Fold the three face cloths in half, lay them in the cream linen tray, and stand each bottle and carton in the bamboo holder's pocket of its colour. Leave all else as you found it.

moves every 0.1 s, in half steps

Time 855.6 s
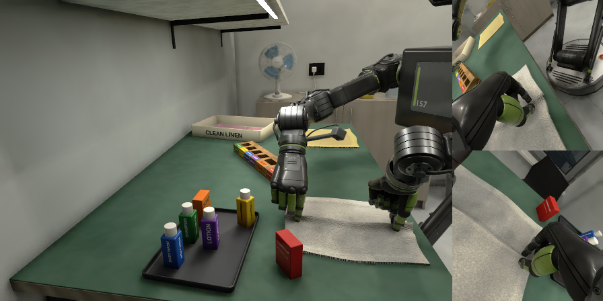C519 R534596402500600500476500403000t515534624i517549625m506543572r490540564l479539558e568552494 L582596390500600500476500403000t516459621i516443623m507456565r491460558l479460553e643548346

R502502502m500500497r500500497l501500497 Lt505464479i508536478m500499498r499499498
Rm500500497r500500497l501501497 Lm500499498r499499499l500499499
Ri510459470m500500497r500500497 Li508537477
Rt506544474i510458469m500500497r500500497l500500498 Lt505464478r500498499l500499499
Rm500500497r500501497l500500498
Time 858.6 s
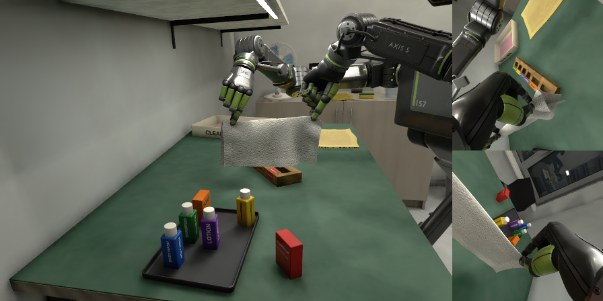C519 R500549443461591487504487401000t515536624i517550625m506545563r490543556l478542551e560535524 L551549444461591487503487401000t515459622i516443623m507455563r490457556l478458551e612522369

R469502543498494512500 L473500554497494514500
R482502521498498508500 L486500530
hold
Ri510457469
hold
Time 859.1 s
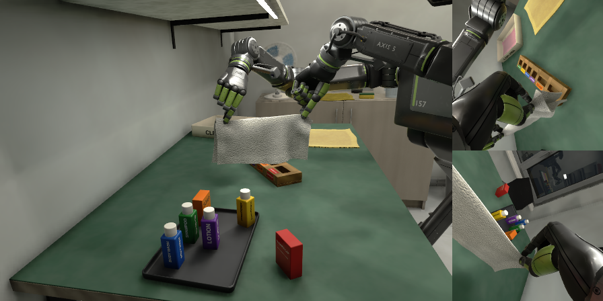C519 R496548447457589485506486401000t515536624i517550625m506545563r490543556l478542551e561536528 L548549449457589485506487401000t515459622i516443623m507455563r490457556l478458551e609521374

hold
Ri510457468
B500498498
B501492493
B503483485
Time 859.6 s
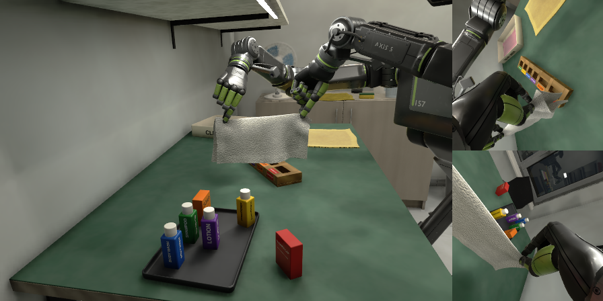C519 R496548451457589486505486401000t515536624i517550625m506545563r490543556l478542551e561536530 L547549452457589486505487401000t515459622i516443623m507455563r490457556l478458551e607521376

B504473475
L500500510498500500500 B505463467
L502500511 B506455460
B506449454
B506444449
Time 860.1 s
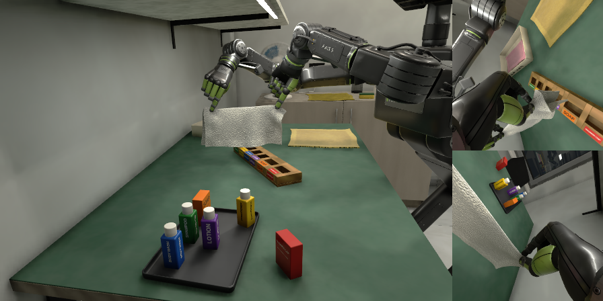C519 R484549497456589492490486401000t515536624i517550625m506545563r490543556l478542551e560536562 L535549491456589492491486401000t516459622i516443624m507455563r490457556l478458551e587521403

R502500502 B507440446
B507438445
B507438444
B506440445
B506442447
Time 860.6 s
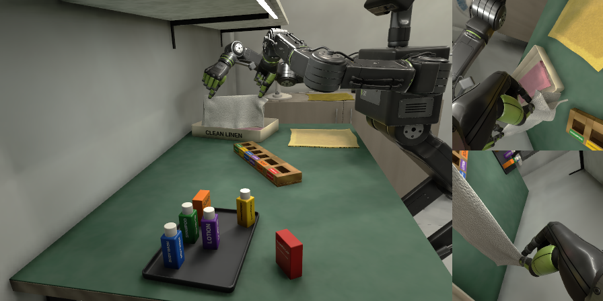C519 R481549566455589501470486406000t515536624i517550625m506545563r490543556l478542551e569536613 L530549549455589501471486405000t516458622i516442624m507455563r490457556l478458551e562521452

B506446451
Li509538476 B506452456
B505459462
B505467470
B504476479
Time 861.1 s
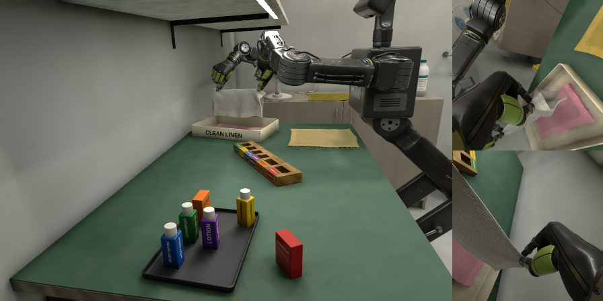C519 R487549613455589507457486411000t515536624i517550625m506545563r490543556l478542551e582536649 L533548589455589507457486411000t516458622i516442624m507455563r490457556l478458551e550521491

B502486487
hold
hold
hold
hold
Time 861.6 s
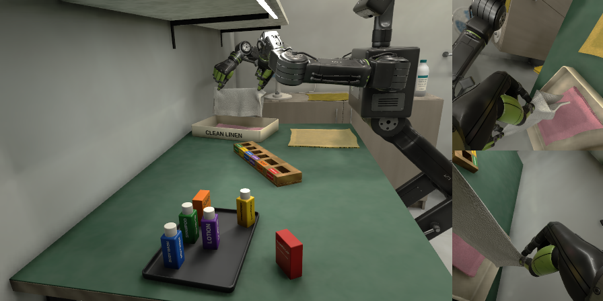C519 R488548615455589508456486411000t515536624i517550625m506545563r490543556l478542551e584536653 L533548591455589508456487411000t516458622i516442624m507455563r490457556l478458551e549521496

hold
hold
hold
R500500498
hold
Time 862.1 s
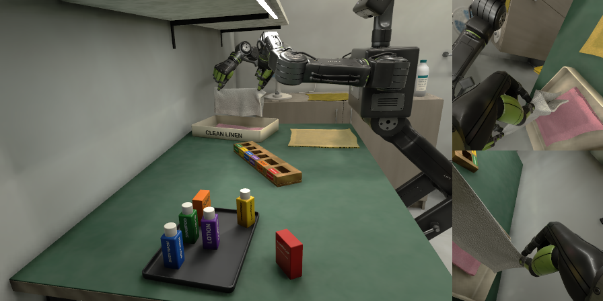C519 R488548617455589508456486411000t515536624i517550625m506545563r490543556l478542551e584536654 L534548592455589508456486411000t516458622i516442624m507455563r490457556l478458551e549521497

hold
R502498498500500500500 L502498498
hold
hold
R488510477 L492510476
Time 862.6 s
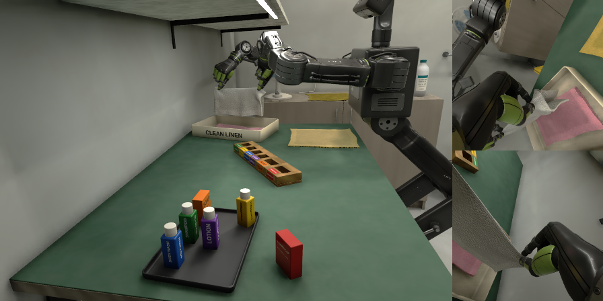C519 R488548616456589508456486411000t515536624i517550625m506545563r490543556l478542551e584536654 L533548592455589508456486411000t516458622i516442624m507455563r490457556l478458551e549521497

R476522455 L479520453
R468530435 L468530433
R463534428 L464534424
R461534425 L464536422
R463534430502502502500 L467536426
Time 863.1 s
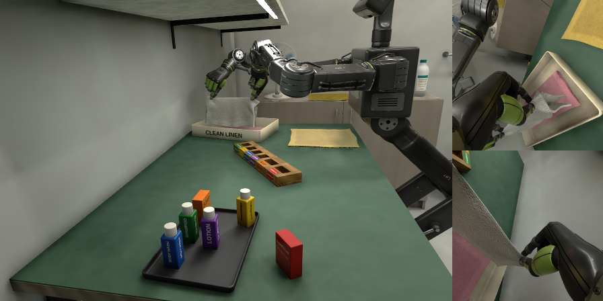C519 R479557598456589508456486411000t515536624i517550625m506545563r490543556l478542551e577538641 L524557574456589509456487411000t516458622i516442624m507455563r490457556l478458551e550528482

R472540446 L475542440e514524450
R484548466 L485548460500502500500
R503548507 L504548501
R521544541 L521546537
R529542559e527532552 L532544555
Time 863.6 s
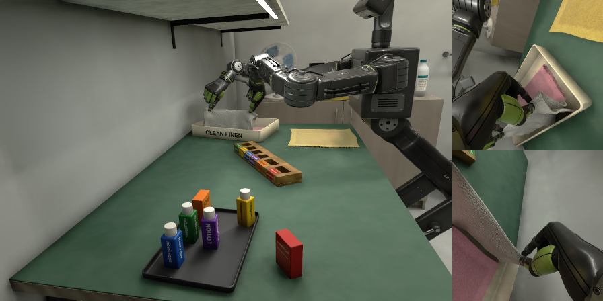C519 R478569597455589509455486412000t515536624i517550625m506545563r490543556l478542551e576544638 L523569572456589509455487412000t516458622i516442624m507455563r490457556l478458551e552535477

R531540559e531530551 L536542556
R530540555e530530545 L533542551500500502500
R529542550e531530541 L529544548498500502500
R525542548498498502500 L528544544496500501500
R522542543495498503500 L527544542495498503500
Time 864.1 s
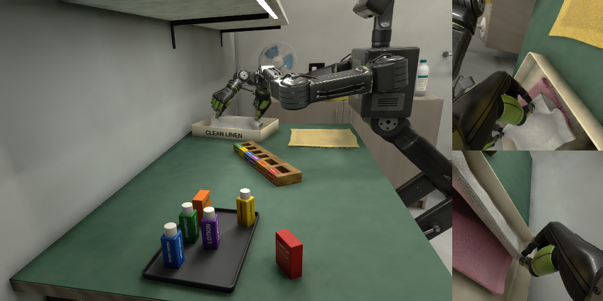C519 R485581610455589507456485411000t515536624i517550625m506545563r490543556l478542551e585552650 L530581585455589507456484412000t516458622i516442624m507455563r490457556l478458551e550539487

R523540541495498503500 L525544539495498503500
R523540541495500503500 L525542537495500503500
R521538539495500505500 L524540533495500503500
R518534532495498503500 L521534529495500503500
R511518518 L515520517
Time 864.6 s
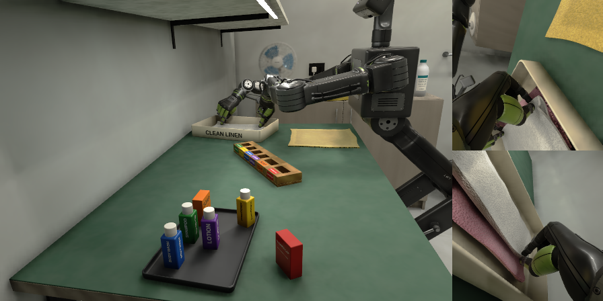C519 R490591619452588502458479412000t515536624i517550625m506545563r490543556l478542551e593560656 L535591594452588502457479412000t516458622i516442624m507455563r490457556l478458551e549543497

R504504509
L506502499
hold
Rt506543475i510458469 Lt505465480i508538477
R503496505t504533484i506469481m500500503r500499502l500499501 L506498501t503475487i506529485m499500502r500501502l500501501
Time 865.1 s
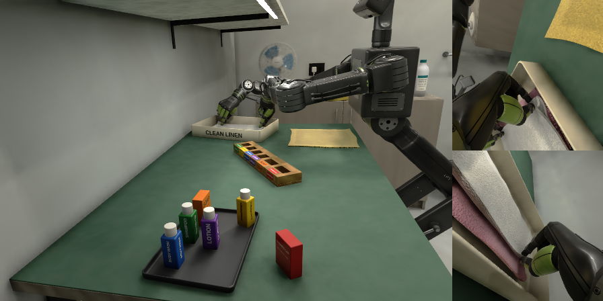C519 R490591619452588502458479412000t515536624i517550625m506545563r490543556l478542551e593560656 L535591594452588502457479412000t516458622i516442624m507455563r490457556l478458551e549544498

R505490507502502500500t501510496i501495496m500498507r500498506l500499503 L509494506502500498500t500496498i501509497m499501507r500501504l501502505
R508482512506502499500t500493500i498514500m500500508r500499506l501497506 L511486508507502497500t499512502i499493501r500502508l501502508
R510472514509502496500t500490501i498517500m500500506r500498508l501498507 L512474511509502496500t499515502i499490501m500501509
R507452507509502496500t500489501i498517500m500500505r500499505 L509454506509502496500t500516502i499488501r500501505
R506432501507502495500t500494501i499508501r500499503 L506434503507502497500t500508501i500494501l500500502
